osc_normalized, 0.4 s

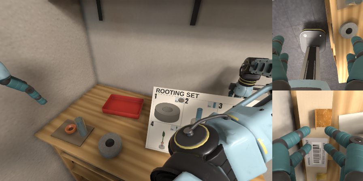R -35 -762 150, -4 -8 -100, -21 97 -7, 23, tips 19 -20 131, 19 20 131, -19 20 131, -19 -20 131. L 469 -75 371, 0 0 -100, 0 -100 0, 112, tips 19 66 131, 19 -66 131, -19 -66 131, -19 66 131. Base. Head -55 35. Camera 102 -75 581, 47 -67 -58, -82 -57 0

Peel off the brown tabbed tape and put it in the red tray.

[0.005, -0.025, -0.232, -0.009, -0.007, -0.014, 0.58, 0.000, 0.000, 0.000, 0.000, 0.000, 0.000, 0.000, 0.000, 0.000, 0.000, 0.000, 0.000, 0.002, -0.002, -0.001, 0.000, 0.000, 0.000, -1.00, 0.000, 0.000, 0.000, 0.000, 0.000, 0.000, 0.000, 0.000, 0.000, 0.000, 0.000, 0.000, 0.000, 0.000, 0.000, 0.000, 0.000]
